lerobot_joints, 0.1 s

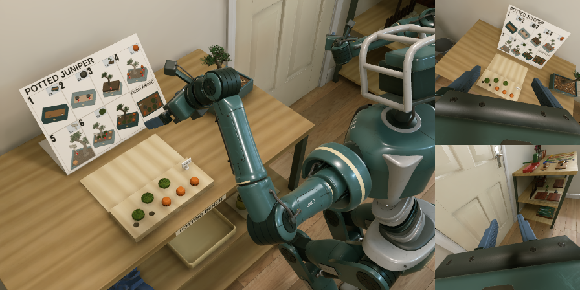R joints 119 53 -127 119 33 -103 -67, 516 -390 949, 58 -76 -30, -78 -62 4, 42. L joints 27 116 19 94 -78 90 24, 359 508 1222, 69 23 -68, 31 -95 -1, 110. Torso joints 246. Base. Camera -322 915 1957, 52 -43 -74, -64 -77 0
{"right_j1.pos": 119.2, "right_j2.pos": 52.5, "right_j3.pos": -127.2, "right_j4.pos": 118.8, "right_j5.pos": 33.4, "right_j6.pos": -103.2, "right_j7.pos": -66.6, "right_grip.pos": 38, "left_j1.pos": 26.9, "left_j2.pos": 116.4, "left_j3.pos": 19.2, "left_j4.pos": 93.9, "left_j5.pos": -78.4, "left_j6.pos": 90.1, "left_j7.pos": 24.4, "left_grip.pos": 100, "t1.pos": 246.1, "forward.pos": 0.0, "left.pos": 0.0, "turn_left.pos": 0.0}

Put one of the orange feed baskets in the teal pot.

{"right_j1.pos": 119.2, "right_j2.pos": 52.4, "right_j3.pos": -127.1, "right_j4.pos": 118.9, "right_j5.pos": 33.4, "right_j6.pos": -103.3, "right_j7.pos": -66.6, "right_grip.pos": 38, "left_j1.pos": 27.0, "left_j2.pos": 116.2, "left_j3.pos": 19.1, "left_j4.pos": 93.8, "left_j5.pos": -78.4, "left_j6.pos": 90.2, "left_j7.pos": 24.3, "left_grip.pos": 100, "t1.pos": 246.1, "forward.pos": 5.5, "left.pos": -31.2, "turn_left.pos": 0.9}
